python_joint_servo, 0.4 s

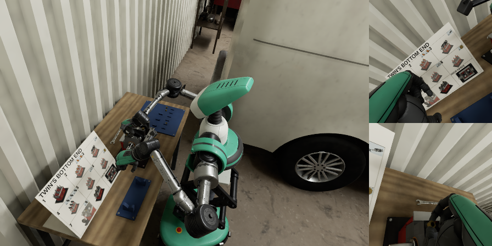R joints 109 9 -95 92 66 -99 110, 513 44 176, 0 1 -100, 87 -50 0, 0, tips 17 35 106, 19 56 107, 7 44 64, -10 41 57, -22 41 52. L joints 103 101 -65 134 90 -81 33, 380 340 282, 0 1 -100, -100 1 0, 22, tips 15 -21 124, 15 -72 125, 6 -43 74, -10 -40 66, -21 -39 60. Torso joints 230. Base. Camera 96 935 1112, 9 -77 -63, -96 -23 14
right.servo_j([1.895, 0.164, -1.661, 1.605, 1.147, -1.730, 1.923])
right.gripper.move(0.000)
right.move_thumb(0.017, 0.035, 0.106)
right.move_index(0.019, 0.056, 0.107)
right.move_middle(0.007, 0.044, 0.064)
right.move_ring(-0.010, 0.041, 0.057)
right.move_little(-0.022, 0.041, 0.052)
left.servo_j([1.797, 1.764, -1.133, 2.341, 1.568, -1.421, 0.585])
left.gripper.move(0.022)
left.move_thumb(0.015, -0.021, 0.124)
left.move_index(0.015, -0.072, 0.125)
left.move_middle(0.006, -0.043, 0.074)
left.move_ring(-0.010, -0.040, 0.066)
left.move_little(-0.021, -0.039, 0.060)
torso.move(0.230)
base.move(0.000, 0.000, 0.000)

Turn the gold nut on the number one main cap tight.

right.servo_j([1.906, -0.043, -1.694, 1.287, 1.331, -1.972, 2.321])
right.move_thumb(0.019, 0.050, 0.097)
right.move_index(0.022, 0.043, 0.099)
right.move_middle(0.007, 0.044, 0.063)
right.move_ring(-0.011, 0.042, 0.057)
right.move_little(-0.022, 0.042, 0.051)
left.servo_j([1.800, 1.762, -1.129, 2.341, 1.571, -1.425, 0.587])
left.move_index(0.015, -0.073, 0.125)
left.move_middle(0.006, -0.044, 0.073)
torso.move(0.229)
